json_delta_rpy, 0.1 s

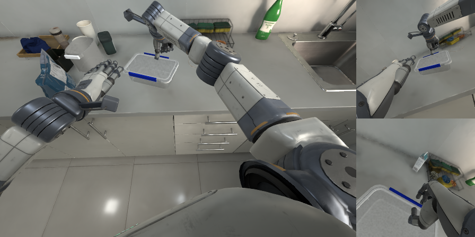R 677 -169 925, 6 14 -99, 77 -64 -5, 14, tips 17 26 106, 17 68 107, 6 43 74, -10 40 66, -21 39 60. L 452 42 979, 33 -28 -90, -89 22 -40, 29, tips 55 -104 74, 27 -142 99, 4 -154 102, -18 -145 98, -40 -123 85. Camera 104 -26 1306, 49 -20 -85, -38 -93 0

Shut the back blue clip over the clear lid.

{"right": {"position": {"x": -0.1, "y": -0.1, "z": -4.0}}}
